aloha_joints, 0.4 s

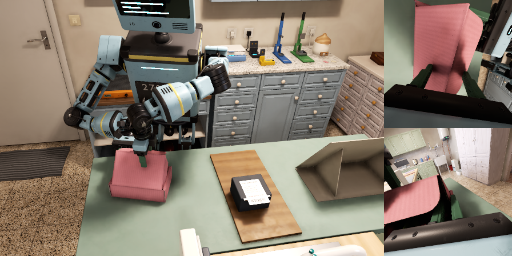R joints 57 30 -77 122 -32 -88 84, 499 -99 99, 98 -5 -20, -6 -100 -6, 14. L joints 123 6 -115 71 123 -80 -34, 503 16 147, -18 0 -98, -98 1 18, 72. Torso joints 476. Base. Camera 1316 277 870, -81 -9 -57, -12 99 2
[2.154, 0.099, -2.000, 1.237, 2.140, -1.403, -0.596, 0.66, 1.003, 0.518, -1.345, 2.129, -0.550, -1.538, 1.458, 0.13, 0.476, 0.000, 0.000, 0.000]

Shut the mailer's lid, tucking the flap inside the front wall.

[2.150, 0.098, -2.000, 1.233, 2.142, -1.405, -0.600, 0.66, 0.945, 0.553, -1.362, 2.270, -0.612, -1.626, 1.416, 0.20, 0.476, 0.000, 0.000, 0.000]
